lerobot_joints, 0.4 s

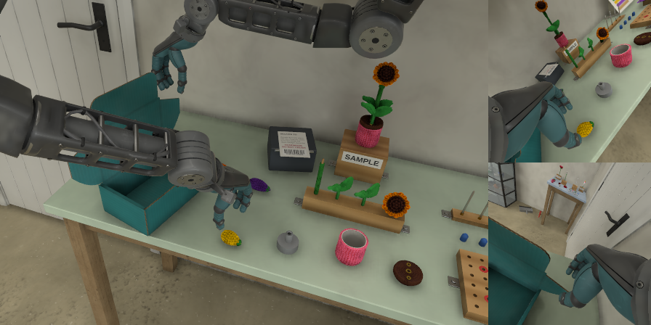R joints 20 5 -54 87 13 -66 24, 430 95 998, -17 0 -99, 83 54 -14, 39, tips 15 20 124, 21 74 126, 4 74 125, -12 75 122. L joints 1 46 -88 107 -29 -32 50, 97 72 864, 0 1 -100, -50 87 1, 52, tips 15 -13 125, 21 -80 126, 4 -80 125, -13 -81 122. Torso joints 629. Base. Camera -440 314 1452, 71 -35 -61, -40 -91 5
{"right_j1.pos": 20.0, "right_j2.pos": 5.3, "right_j3.pos": -54.5, "right_j4.pos": 87.4, "right_j5.pos": 12.8, "right_j6.pos": -66.1, "right_j7.pos": 24.1, "right_grip.pos": 41, "right_thumb_x.pos": 15.3, "right_thumb_y.pos": 20.0, "right_thumb_z.pos": 124.3, "right_index_x.pos": 21.0, "right_index_y.pos": 73.8, "right_index_z.pos": 125.6, "right_middle_x.pos": 4.1, "right_middle_y.pos": 74.2, "right_middle_z.pos": 125.0, "right_ring_x.pos": -12.4, "right_ring_y.pos": 74.9, "right_ring_z.pos": 121.8, "left_j1.pos": 0.7, "left_j2.pos": 46.2, "left_j3.pos": -88.1, "left_j4.pos": 107.5, "left_j5.pos": -29.4, "left_j6.pos": -32.3, "left_j7.pos": 50.2, "left_grip.pos": 54, "left_thumb_x.pos": 14.7, "left_thumb_y.pos": -13.4, "left_thumb_z.pos": 124.6, "left_index_x.pos": 21.3, "left_index_y.pos": -80.3, "left_index_z.pos": 125.5, "left_middle_x.pos": 3.7, "left_middle_y.pos": -80.2, "left_middle_z.pos": 125.2, "left_ring_x.pos": -13.0, "left_ring_y.pos": -80.7, "left_ring_z.pos": 122.2, "t1.pos": 629.1, "forward.pos": 0.0, "left.pos": 0.0, "turn_left.pos": 0.0}

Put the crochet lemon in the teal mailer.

{"right_j1.pos": 20.0, "right_j2.pos": 5.3, "right_j3.pos": -54.4, "right_j4.pos": 87.4, "right_j5.pos": 12.8, "right_j6.pos": -66.1, "right_j7.pos": 24.1, "right_grip.pos": 41, "right_thumb_x.pos": 15.5, "right_thumb_y.pos": 19.6, "right_thumb_z.pos": 124.4, "right_index_x.pos": 20.9, "right_index_y.pos": 74.0, "right_index_z.pos": 125.7, "right_middle_x.pos": 4.1, "right_middle_y.pos": 73.5, "right_middle_z.pos": 124.7, "right_ring_x.pos": -12.4, "right_ring_y.pos": 75.0, "right_ring_z.pos": 121.7, "left_j1.pos": -2.1, "left_j2.pos": 42.6, "left_j3.pos": -85.2, "left_j4.pos": 100.4, "left_j5.pos": -33.7, "left_j6.pos": -29.3, "left_j7.pos": 54.1, "left_grip.pos": 48, "left_thumb_x.pos": 15.2, "left_thumb_y.pos": -17.5, "left_thumb_z.pos": 124.6, "left_index_x.pos": 21.3, "left_index_y.pos": -77.3, "left_index_z.pos": 125.5, "left_middle_x.pos": 3.7, "left_middle_y.pos": -78.2, "left_middle_z.pos": 125.2, "left_ring_x.pos": -13.0, "left_ring_y.pos": -77.7, "left_ring_z.pos": 121.2, "t1.pos": 629.1, "forward.pos": -0.1, "left.pos": -0.1, "turn_left.pos": 0.0}
